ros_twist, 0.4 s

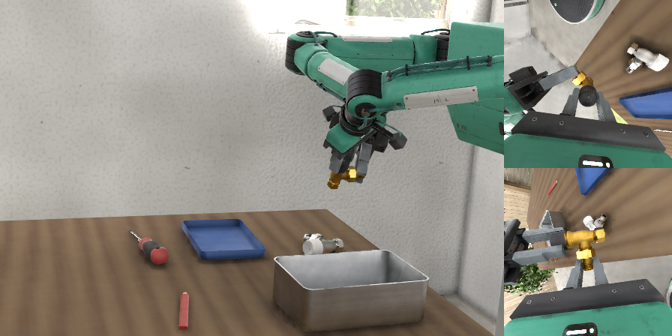R 573 155 145, 45 58 -67, -18 -68 -71, 20. L 631 173 178, -18 -62 -77, 86 28 -42, 33. Camera 1487 1618 558, -40 -88 -24, -91 40 6

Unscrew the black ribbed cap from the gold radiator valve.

right_twist: {linear: {x: 0.000, y: 0.000, z: 0.000}, angular: {x: 0.00, y: 0.00, z: 0.00}}
right_gripper: {position: 0.000}
left_twist: {linear: {x: 0.000, y: -0.001, z: -0.001}, angular: {x: 0.01, y: -0.01, z: 0.00}}
left_gripper: {position: 0.048}
